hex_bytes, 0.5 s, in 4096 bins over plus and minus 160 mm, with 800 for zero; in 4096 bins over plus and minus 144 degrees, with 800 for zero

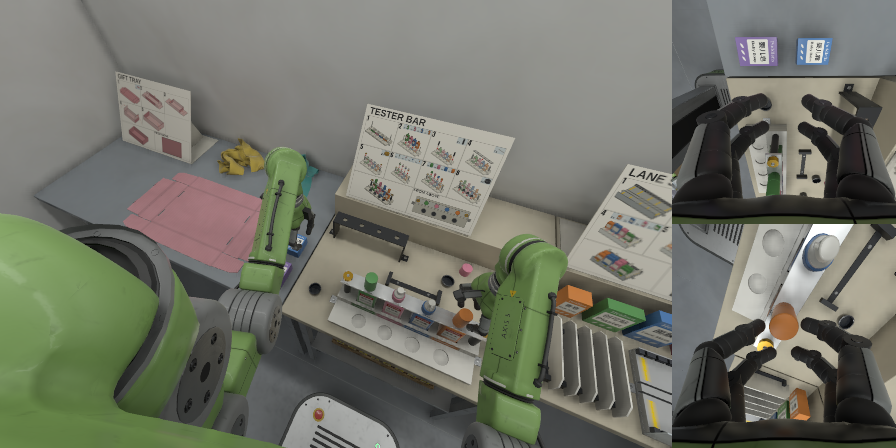R 328 669 238, 0 100 0, -10 0 99, 38, tips 18 -28 146, 18 27 146, -18 16 144, -18 -17 144. L -107 652 453, 0 100 0, 44 0 90, 37, tips 19 27 146, 18 -26 146, -18 -26 146, -18 26 147. Base. Camera 848, 0 80 60, 100 0 0

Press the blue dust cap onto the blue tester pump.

58C6697517FE7FF9E3B238008188018008008008008228078007DB808800800800800800800B55800800800800800800800800800800800800800800800
